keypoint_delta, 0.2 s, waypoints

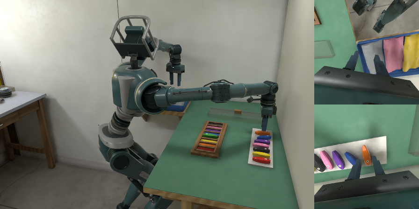R 529 602 1203, -1 100 -1, 32 1 95, 33. L 102 469 1574, 0 100 -1, -76 0 66, 45. Base. Camera 658, -1 36 93, 100 3 0

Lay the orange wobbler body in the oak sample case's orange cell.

R499505499500500503501500503 L500501500 B500500500
